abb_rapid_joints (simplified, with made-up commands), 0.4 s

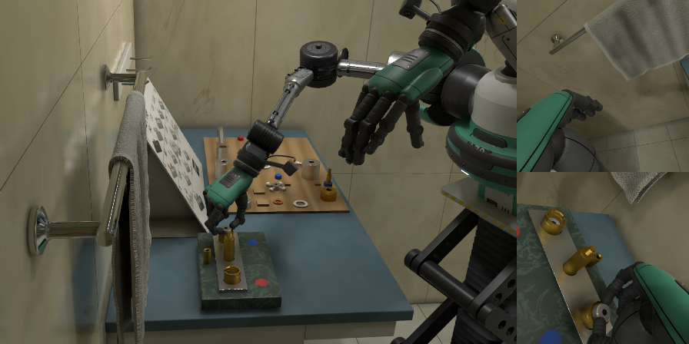R joints 103 54 -110 98 61 -45 43, 597 -216 56, 1 -7 -100, 97 26 -1, 10, tips 18 29 107, 18 63 109, 7 45 62, -10 43 56, -22 42 51. L joints 99 40 -46 93 62 -108 37, 560 206 402, 0 0 -100, -100 0 0, 96, tips 15 12 123, 21 -106 124, 4 -106 125, -13 -107 122, -28 -104 102. Torso joints 212. Base. Camera 1053 780 669, -43 -81 -39, -89 45 5
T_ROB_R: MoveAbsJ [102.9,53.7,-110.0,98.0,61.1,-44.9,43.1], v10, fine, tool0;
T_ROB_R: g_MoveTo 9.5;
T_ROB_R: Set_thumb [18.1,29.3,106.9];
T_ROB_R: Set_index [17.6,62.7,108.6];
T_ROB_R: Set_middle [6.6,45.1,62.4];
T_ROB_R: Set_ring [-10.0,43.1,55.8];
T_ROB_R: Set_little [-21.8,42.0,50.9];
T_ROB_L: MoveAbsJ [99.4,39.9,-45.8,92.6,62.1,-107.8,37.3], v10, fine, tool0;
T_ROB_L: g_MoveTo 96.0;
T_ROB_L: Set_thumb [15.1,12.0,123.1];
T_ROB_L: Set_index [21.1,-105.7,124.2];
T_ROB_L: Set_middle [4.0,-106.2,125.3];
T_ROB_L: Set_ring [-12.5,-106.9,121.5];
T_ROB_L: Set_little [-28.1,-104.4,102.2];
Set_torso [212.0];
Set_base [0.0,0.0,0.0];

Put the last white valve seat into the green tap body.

T_ROB_R: g_MoveTo 11.2;
T_ROB_R: Set_thumb [18.1,27.8,107.0];
T_ROB_R: Set_index [17.6,64.2,108.6];
T_ROB_R: Set_middle [6.6,44.3,63.1];
T_ROB_R: Set_ring [-10.1,43.4,55.6];
T_ROB_R: Set_little [-21.3,41.7,51.4];
Set_base [0.0,-0.1,0.0];
